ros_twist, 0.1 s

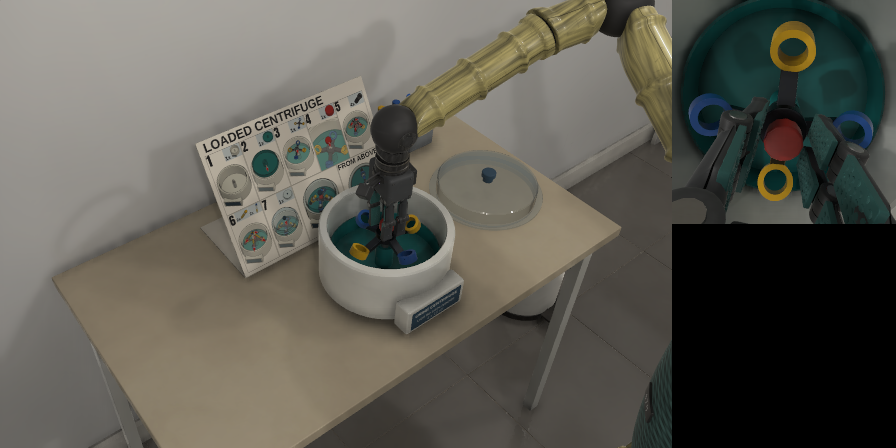R 683 -315 147, 0 -1 -100, 67 -74 1, 37. Base. Camera 508 734 1146, 19 -70 -69, -96 -27 1

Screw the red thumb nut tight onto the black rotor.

twist: {linear: {x: -0.001, y: 0.003, z: 0.001}, angular: {x: 0.00, y: 0.00, z: 1.97}}
gripper: {position: 0.037}
cmd_vel: {linear: {x: 0.000, y: 0.000}, angular: {z: 0.00}}
